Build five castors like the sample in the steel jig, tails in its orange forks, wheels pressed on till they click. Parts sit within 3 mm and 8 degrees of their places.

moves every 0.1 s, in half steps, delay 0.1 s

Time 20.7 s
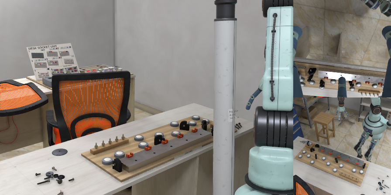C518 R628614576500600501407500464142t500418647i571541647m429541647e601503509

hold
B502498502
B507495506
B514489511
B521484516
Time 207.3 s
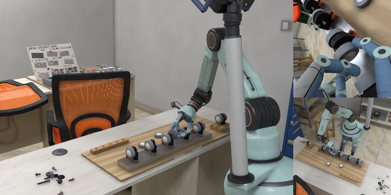C518 R538661628440560447545580541042t500524615i530512650m471512649e584548619

R496512495
R493506494
R493502494
R493500494
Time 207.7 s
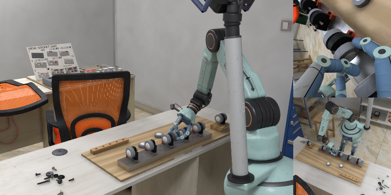C518 R537663627439561449545579541042t500524615i530512650m471512649e583549619

R493500494
hold
hold
hold
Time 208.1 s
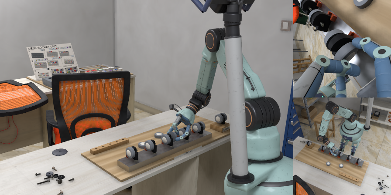C518 R536663626440561449545579541042t500524615i529512650m471512649e582549619

R496500495
R492500492
R490500491
R490500491
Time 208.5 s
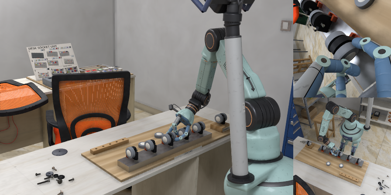C518 R535663625439561449545579541042t500524615i529511650m471512649e582548618

R492500492
hold
R497502499
R503502501500502500500
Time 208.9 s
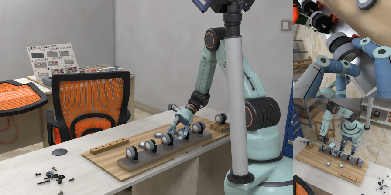C518 R534663624439561449546579541041t500524615i528511649m471512649e581548618

R506502504
R507502506
hold
R498498501
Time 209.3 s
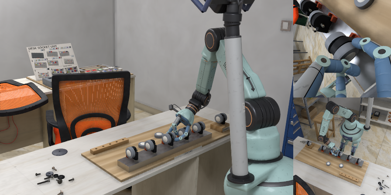C518 R535663625439561450546579540042t500524615i529511649m471512649e582548618

R497498499
hold
hold
hold
Ri509505500m492505500
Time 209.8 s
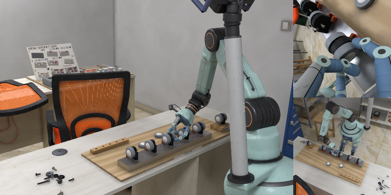C518 R535663625439561450546579540041t500524615i529511649m471512649e582548618

Ri516509500m484509500
Ri516509500m484509500
Ri512508499m488508499
Ri501504498m499503498
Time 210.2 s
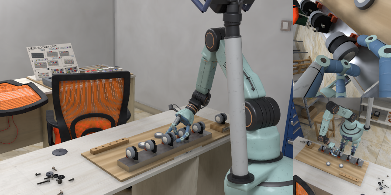C518 R535663625439561450546579540060t500524615i541518650m459519650e582548618

Ri496502498m504501498
Ri495501498m505500498
Rt500500499
Rt500500498
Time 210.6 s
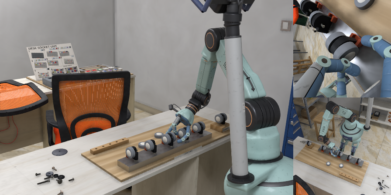C518 R535663625439561450546579540061t500524615i540522647m460522647e582548618

Rt500500496i499500500
Rt500500496m500501500
Rt500500497
Rt500500498
R500494500
R500486500
R500474500t500500501
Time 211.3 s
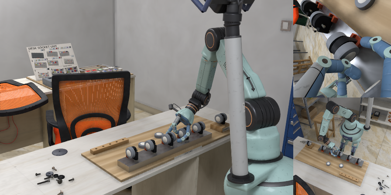C518 R535662625439561450546579540060t500524609i539522647m461522647e582548618

R500466500501500497500
R496458506506500493500
R491454515511500486500t500500502
R484462524521500473500
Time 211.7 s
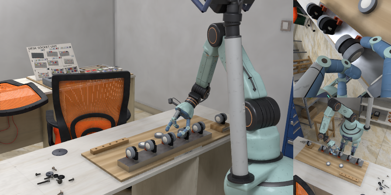C518 R534654626441565452549576543060t500524610i539522647m461522647e583542612

R479474533532498462500t500500502
R475484542541498454500t500500502
R471492548547500447500t500500502
R466496552548500444500t500500502
